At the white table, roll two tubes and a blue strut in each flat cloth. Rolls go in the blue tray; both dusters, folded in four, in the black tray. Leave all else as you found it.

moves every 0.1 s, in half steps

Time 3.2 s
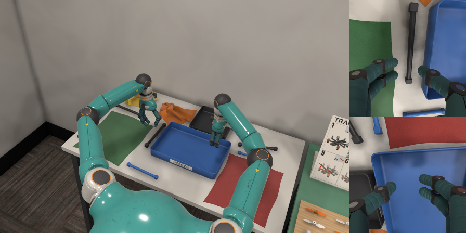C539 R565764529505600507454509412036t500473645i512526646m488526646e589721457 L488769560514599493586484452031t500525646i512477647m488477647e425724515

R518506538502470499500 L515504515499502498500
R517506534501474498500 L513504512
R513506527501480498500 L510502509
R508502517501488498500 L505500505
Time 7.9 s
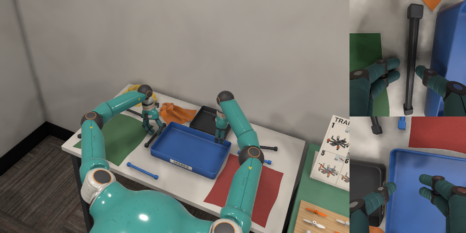C539 R569765537505599509473510404036t500473645i512526646m488526646e582722460 L493787563521597490585477452023t500521645i512480646m488480646e428732516

Lm500505500
hold
Lt500495500i500505500m500505500
Lt500495500i500505500m500505500
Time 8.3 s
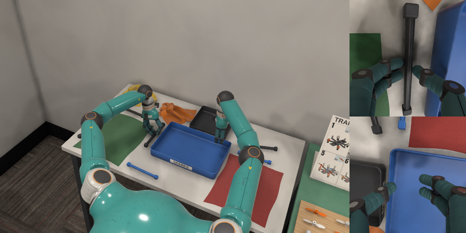C539 R569765537505599509473510404036t500473645i512526646m488526646e582722460 L493787563521597490585477452012t500515645i512486647m488486647e427732516

Li500505500m500505500
Lt500501500i500500499m500502500
Lt500495498i500503499m500503499
Lt500490496i500507497m500506497
Lt500486494i500510497m500509496
hold
Lm500509496
Li500509496
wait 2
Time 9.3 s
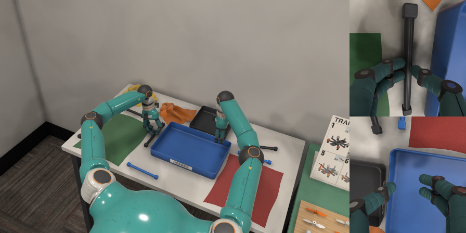C539 R569765537505599509473510404036t500473645i512526646m488526646e582722460 L493787563521597490585477452007t500512645i512488646m488488646e427732516

L498492499
L496480499
L496468501502502501500
L494460500503502503500t500493497i500505498m500505498
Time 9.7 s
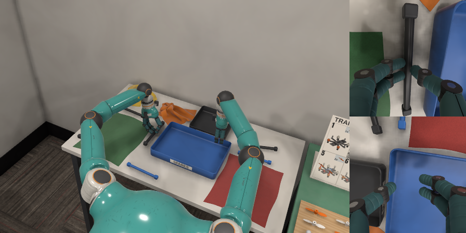C539 R569765537505599509473510404036t500473645i512526646m488526646e582722460 L492783563521597490585477452007t500512645i512488646m488488646e427730516

L494456500503500505500t500495498i500503499m500503499
L494456500502500507500
L494466500
L496476501501500504500
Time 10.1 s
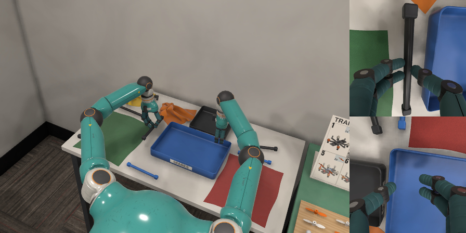C539 R569765537505599509473510404036t500473645i512526646m488526646e582722460 L490774564517598492585482451008t500513645i512487646m488488647e428726516

L498488501
hold
hold
L502494492500494500500
